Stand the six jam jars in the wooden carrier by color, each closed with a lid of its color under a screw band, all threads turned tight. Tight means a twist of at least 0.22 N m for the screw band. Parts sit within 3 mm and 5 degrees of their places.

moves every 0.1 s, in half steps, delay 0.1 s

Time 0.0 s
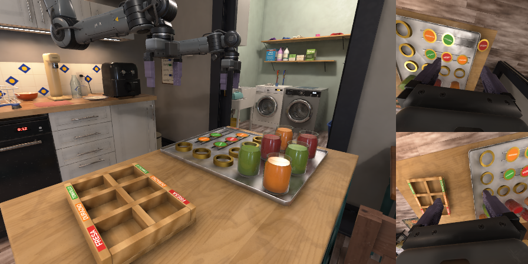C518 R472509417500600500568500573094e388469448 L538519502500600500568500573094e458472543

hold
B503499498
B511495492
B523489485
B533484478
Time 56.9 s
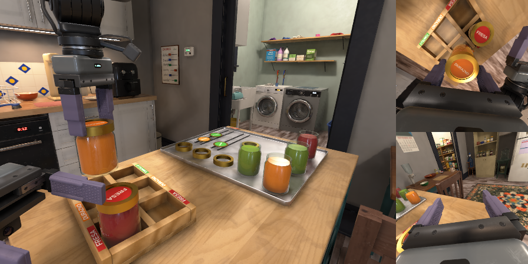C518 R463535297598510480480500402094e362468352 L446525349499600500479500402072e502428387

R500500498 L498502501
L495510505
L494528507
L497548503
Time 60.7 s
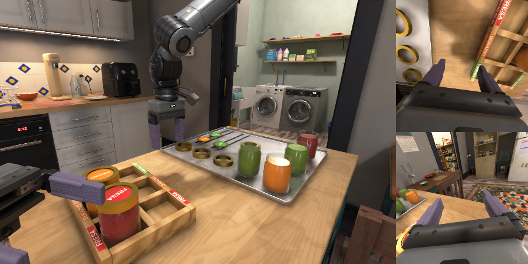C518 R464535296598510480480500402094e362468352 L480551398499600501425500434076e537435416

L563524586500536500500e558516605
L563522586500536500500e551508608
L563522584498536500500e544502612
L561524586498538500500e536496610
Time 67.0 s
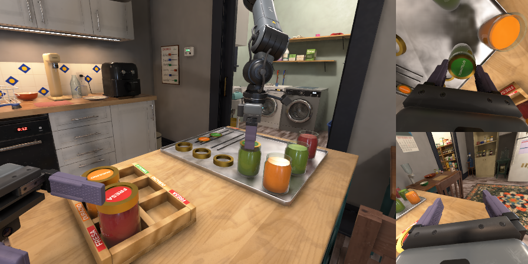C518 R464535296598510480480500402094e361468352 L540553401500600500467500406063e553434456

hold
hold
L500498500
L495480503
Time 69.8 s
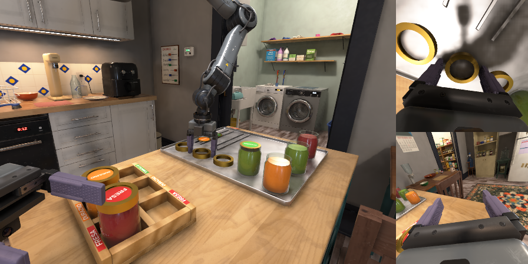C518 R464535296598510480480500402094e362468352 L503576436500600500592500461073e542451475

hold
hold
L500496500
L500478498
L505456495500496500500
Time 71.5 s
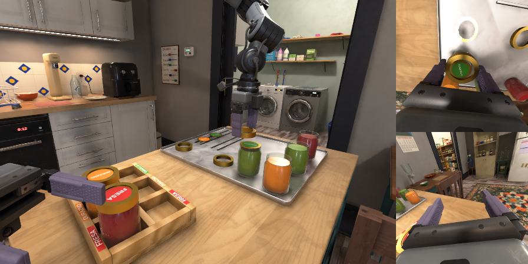C518 R464535296597510480480500402094e362468352 L538545403500600500564500577072e549441467

L509516490500480498500
hold
hold
L500500502500500500500
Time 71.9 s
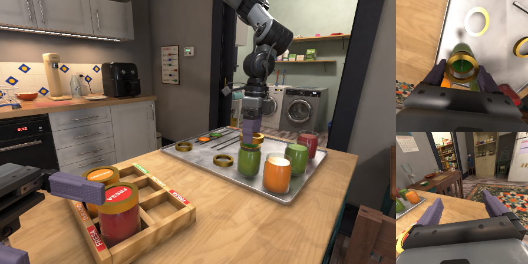C518 R464535296598510480480500402094e361468352 L540548401500600500553500585072e549442465

L500502502
L498508500
L498514500
L498522500
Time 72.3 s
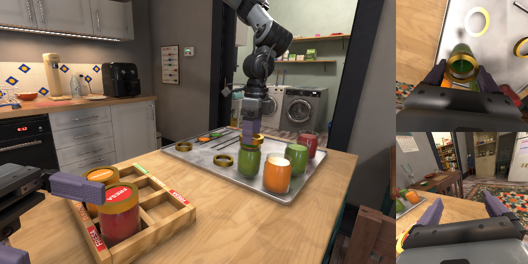C518 R464535296598510480480500402094e361468352 L540549401500600500553500585072e548443465

L500528500
L500520500
L500510500
hold
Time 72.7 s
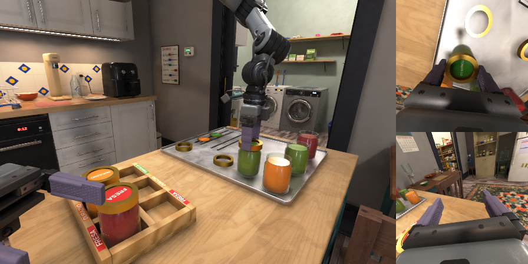C518 R464535297598510480480500402094e361468352 L540553401500600500553500585072e547445464

hold
L500504502500500500500
hold
hold
L500506502500526500500
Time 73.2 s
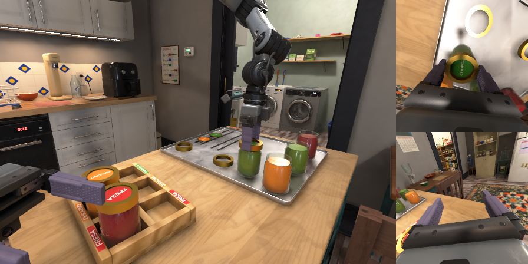C518 R464535296598510480480500402094e361468352 L540553401500600500553500585072e547445464

L500506502500556500500
L500506502500580500500
L500506502500596500500
L500506502500602500500e508484485
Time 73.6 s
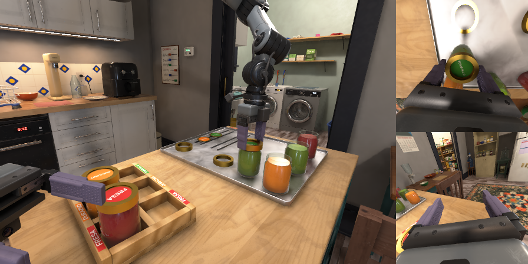C518 R464535296598510480480500402094e361468352 L540553401500600500590500543072e549443463

L500506502500604500500
L500506502500604500500
L500506502500604500500
L500506502500604500500
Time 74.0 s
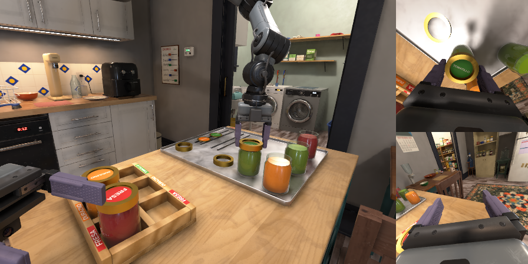C518 R464535296598510480480500402094e362468352 L540554401500600500594500466072e550439460

L500506502500604500500e508482484
L498506501500604500500
L498506501500606500500
L498506501500604500500
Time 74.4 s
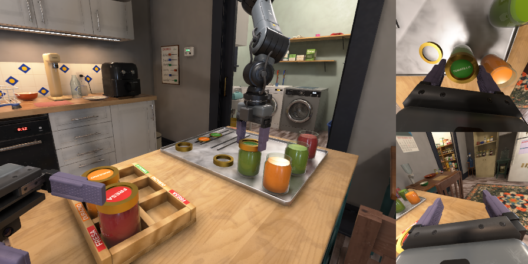C518 R464535296598510480480500402094e362468352 L540554401500600500541500409072e552436456

L498506501500604500500
L498506501500606500500e505484481
L498506501500604500500
L498506501500604500500
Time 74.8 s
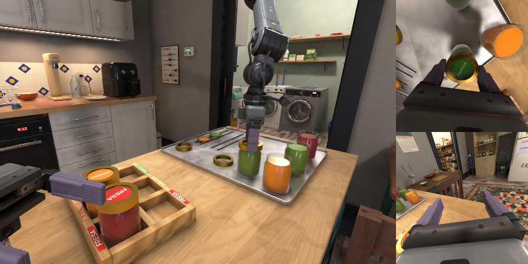C518 R464535296598510480480500402094e362468352 L540554401500600500464500407072e553432453

L498506501500604500500
L498506501500604500500
L498506501500606500500e503482478
L498506501500606500500
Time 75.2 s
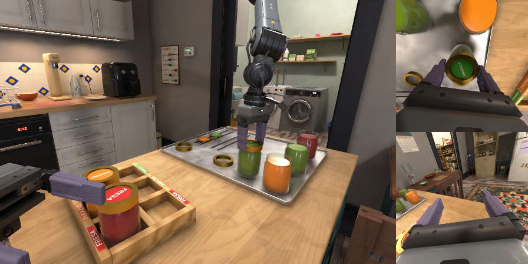C518 R464535296598510480480500402094e362468352 L540554401500600500408500460072e554429449

L498506501500604500500
L498506501500604500500
L500506502500602500500
L500506502500590500500e499498489
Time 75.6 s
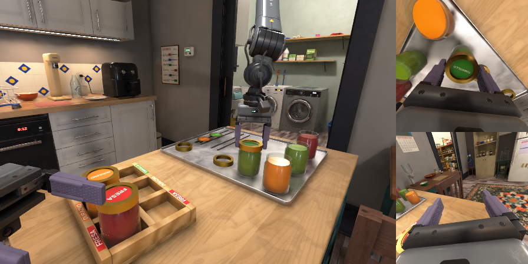C518 R464535296598510480480500402094e362468352 L540554401500600500407500537072e554425444

R499500504 L500506502500572500500
R500500523 L499506504500548500500e500502500
R503502544 L499502504500528500500e500508508
R505500569 L499490504500514500500
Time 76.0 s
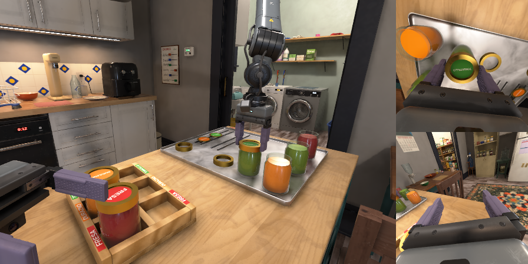C518 R464536302598510480480500402094e358469353 L540554401500600500429500570072e554426445

R507498588 L498474501500502500500
R510500599 L486458488500476500500
R512500600 L471452482500448500500
R514500600 L459450475500424500500
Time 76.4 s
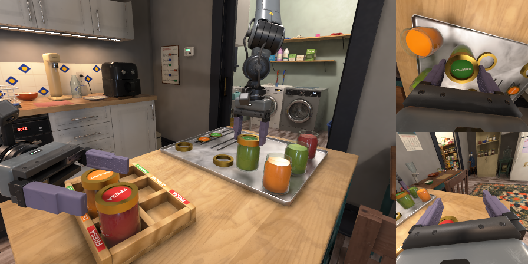C518 R466535323597511480480500402094e350471359 L537547399500600500417500556072e556423447

R514500600 L453454474500408500500
R516500601 L450460471500402500500
R518498599 L447466472500400502500
R522498600 L448466470500400500500
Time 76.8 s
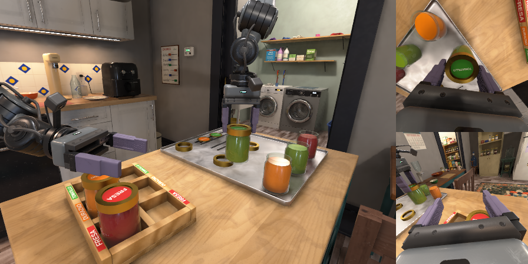C518 R469535345597510480480500402094e347474367 L526538393500600500401500486072e555425446

R525500599 L449466473500400500500e490510475
R529500598 L448466468498400500500
R536500596 L448466470500400500500
R543500589 L447468472500402500500e485508463
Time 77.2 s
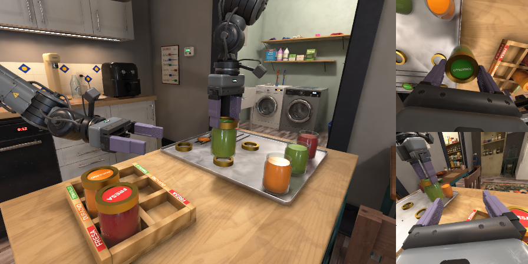C518 R475535368598510480480500402094e350478376 L514531386500600500439500421072e552428440

R553500577 L449470473500404500500e485504461
R574500552 L453472472500402500500e484510465
R589500524 L457474475500402500500e484506465
R586498501 L466478479500418500500e488494466
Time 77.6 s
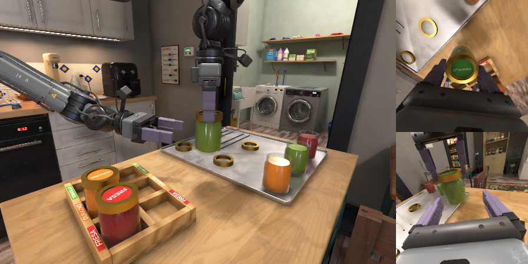C518 R491535380598510480480500402094e363482384 L503525381500600500510500400072e548430431

R573500489 L475482483500442502500e491486471
R552502488 L485492492500468502500e496488483
R535500492500500500466
R517500496
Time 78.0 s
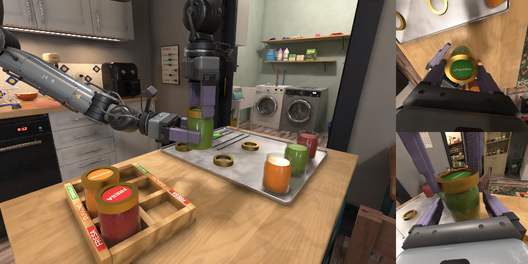C518 R503535378598510480480500402094e375482385 L500523379500600500537500407072e547428427

hold
hold
hold
hold
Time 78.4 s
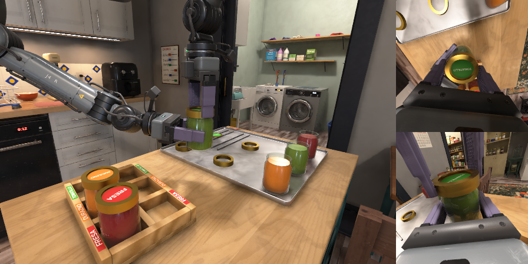C518 R504535377598510480480500402071e375482385 L500523379499600500537500407072e547428427

L500496498
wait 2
L500498498498544500500
L500498498498590500500
L500498498500604500500
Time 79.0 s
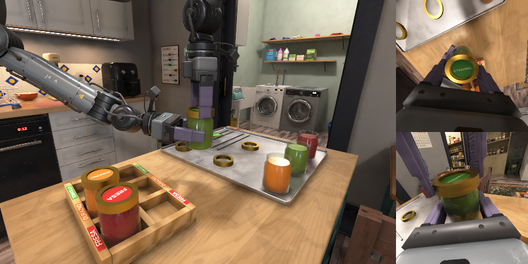C518 R504535378597510480480500402071e375482385 L500523379500600500504500400072e548427427

L500498498500606500500e500478485
L500496498498606500500
L500496498498606500500
L500498498500606500500
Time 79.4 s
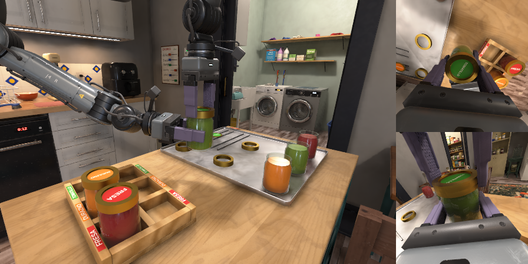C518 R504535378598510480480500402071e375482385 L500523379500600500430500429072e548422424

L500498498500606500500e500476485
L500498498500606500500
L500496498498606500500
L500498500498606500500e496476484
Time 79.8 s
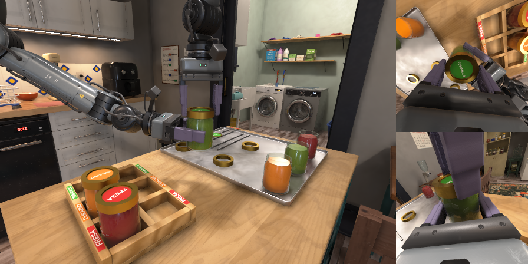C518 R504535377598510480480500402071e375482385 L499524378500600500400500503072e547418421

L500498500500604500500
R500500500 L500496498500606500500
L500496498500600500500
L500498500500574500500
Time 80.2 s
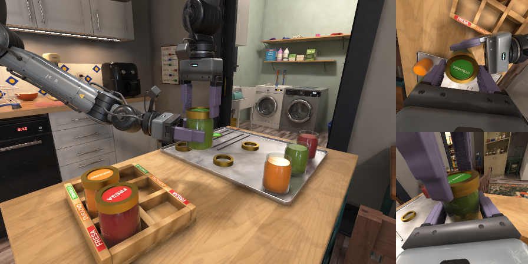C518 R504535377597510480480500402071e375482385 L499524378500600500432500573072e546413418

L500498500500546500500
L502496500500532500500
L502496499500526500500
L500498498500520500500
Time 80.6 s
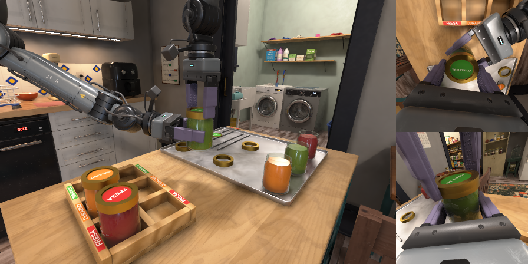C518 R504535377597510478478500402071e376482386 L499524378500600500453500588073e546412417

R500500500500500500500 L500496500500496500500
hold
hold
hold
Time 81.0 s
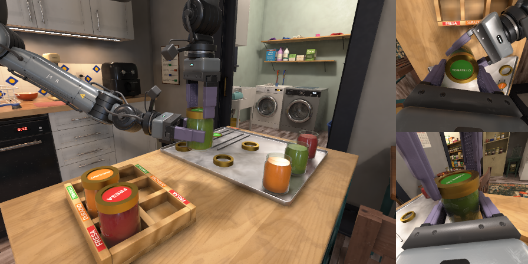C518 R504535377597510479479500402071e376482386 L499524378500600500452500588072e546412417

hold
L502498500500506500500
R500500498500502500523 L502498500500512500500
L502498500500510498500
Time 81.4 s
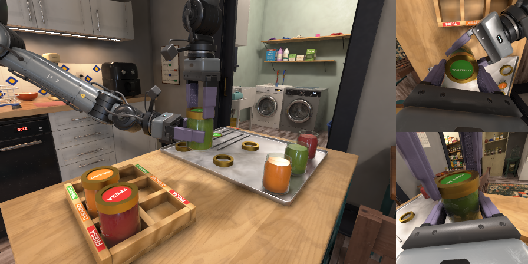C518 R504535377597511478478500403071e376482386 L499524379499600500455500589072e546412417

hold
hold
L500496500
hold
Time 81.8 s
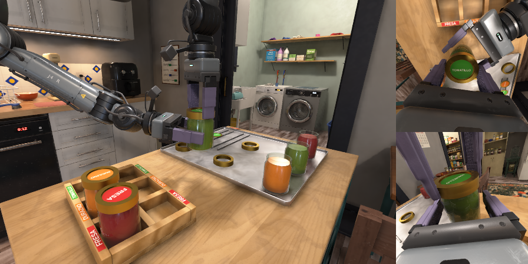C518 R504535377597510478478500402094e376482386 L499524378500600500458500591072e546411417

R496498501
R474498506498498500500
R446500511498496500500
R418502512
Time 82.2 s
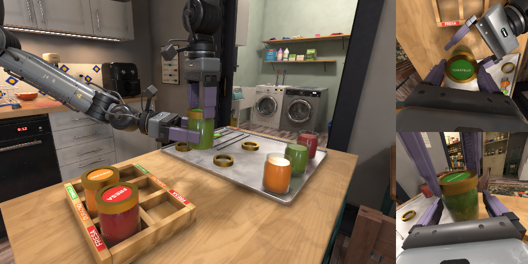C518 R498535379597510480480499402094e369482385 L500524378500600500457500590072e546411417

R404502505
R410500471
R426498434 L496496499
R446498410 L483492496500490500500
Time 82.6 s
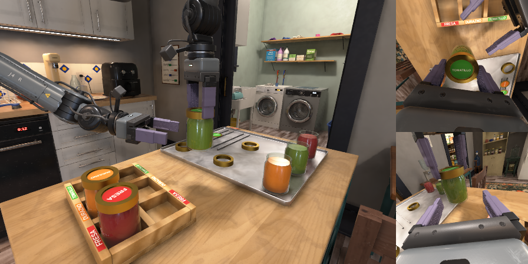C518 R479535372597510480480500402094e352479379 L499524379500600500457500590072e546411417

R459500401 L463490493500476500500
R468500397 L439494489500464500500
R474500392 L419496486500458500500
R477500393 L411496484500456500500
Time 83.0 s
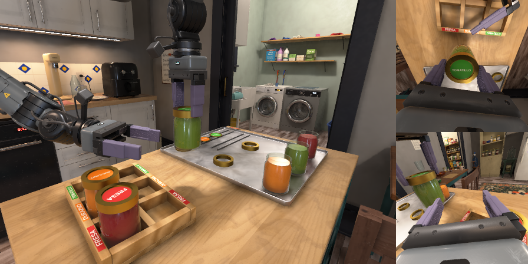C518 R471535350597510480480500402094e348475369 L486523376500600500436500577072e540415409

R482500392 L409498483500454500500
R484502393 L409500483500454502500
R485500395 L407500485500454502500
R488500402 L407500485500454500500
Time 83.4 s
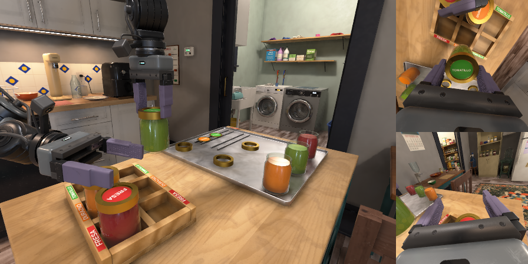C518 R467535326598510480480500402094e350471360 L466523373500600500413500550072e527423399

R490500411 L407500483500454500500
R494500433 L409502483500454500500e422512458
R497500454 L411502484500454500500e418498457
R498500475 L415500485500454500500e422502466
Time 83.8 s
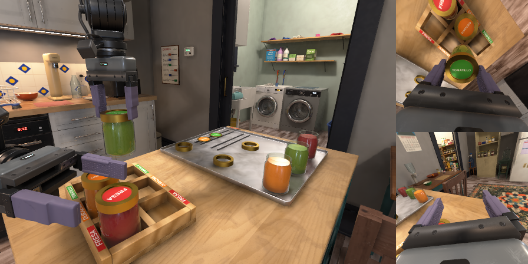C518 R466535310598510480480500402094e355469356 L445524369500600500401500516072e509426390

R498500491 L425500487498456500500e427496471
L440500491498464500500e443496479
L458500494500474502500e461504490
L480498497500486500500
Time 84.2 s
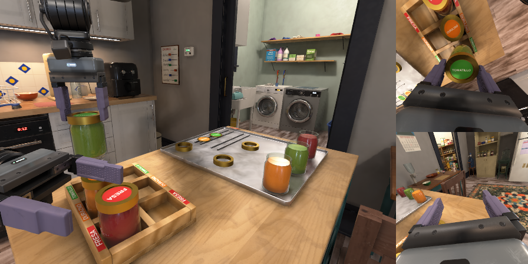C518 R465535309597510480480500402094e355469355 L432525366500600500401500488072e496427385

L496498499500496500500
L502498499
hold
hold
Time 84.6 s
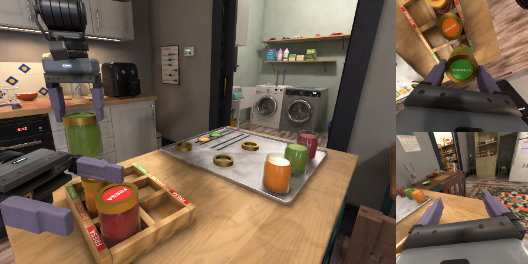C518 R465535309597510480480500402094e355469355 L431525366500600500401500487072e496427385

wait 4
L499506504
L497520505
R500500502 L497540505
L498556501502500500500
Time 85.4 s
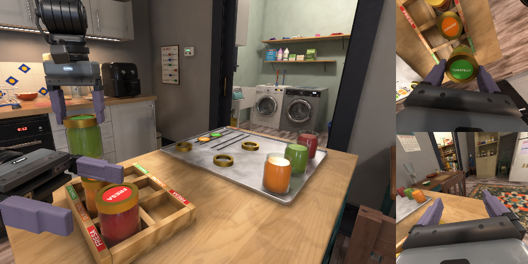C518 R465535309597510480480500402094e355469355 L431528367500600500401500487072e494430386

L500568500
L500574500
L500568500
L500554500e483536516
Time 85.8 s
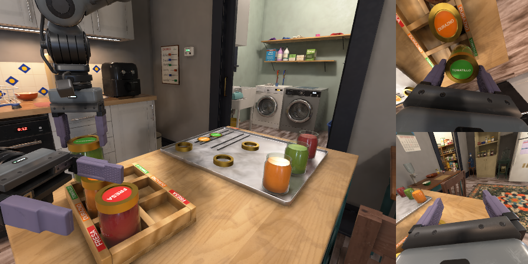C518 R465535309597510480480500402094e355469355 L431545367500600501401500487072e490439389

L500534498e490532516
L500520500e495522511
L500508500
L500500500
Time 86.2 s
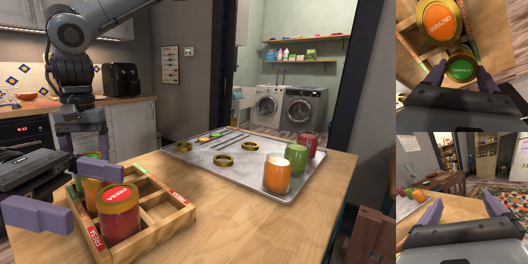C518 R465535309597510480480500402094e355469355 L431553367500600501401500487072e488444392

hold
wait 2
L500500500
L498506500500500500510
L498506500
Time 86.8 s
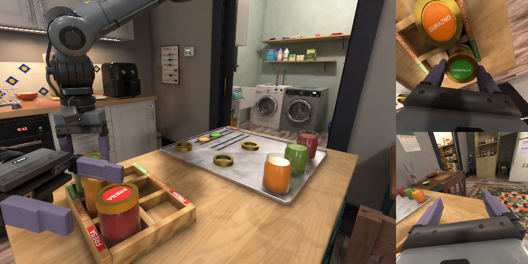C518 R465535309597510480480500402094e355469355 L431553367500600501401500487072e488444392

hold
hold
L502498500
L502482500
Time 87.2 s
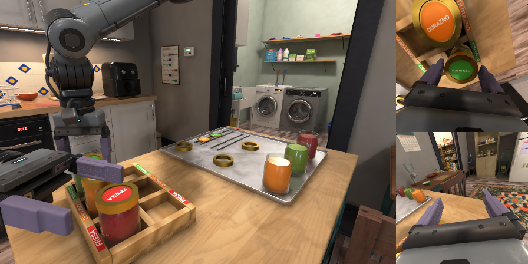C518 R465535309597510480480500402094e355469355 L430553367500600501401500487082e488444392

L502466500
L505462505
L512468517500500500494
R500500500 L532486545500504500500
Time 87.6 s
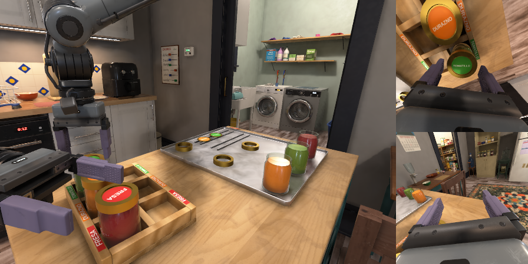C518 R465535309597510480480500402094e355469355 L431547368500600500401500487082e493441391

L550502570500510500500
L561510584500514500500
L561512586500518500500
L561514586500518498500
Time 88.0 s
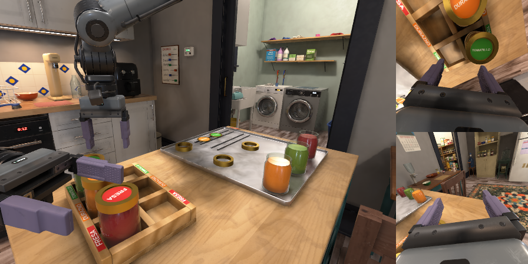C518 R465535309597510480480500402094e355469355 L443547384500600500400500495076e508441397

L561514586502518500500
L561516586502518500500
L563516584500518500500e566510556
L561516586500518500500e573520578
